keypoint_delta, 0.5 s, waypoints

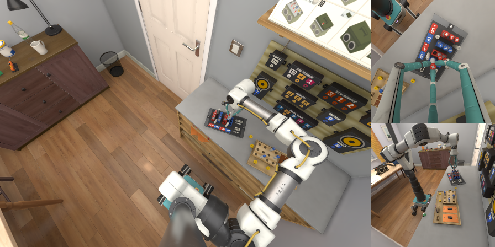R 298 890 449, 3 100 0, 41 -1 91, 12, tips 0 -13 198, 11 6 199, -10 6 199. Base. Camera 1046, 0 92 40, 100 0 0

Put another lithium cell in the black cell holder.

R493554507504501512494501491t500512496i484491494m516490493 B500500500
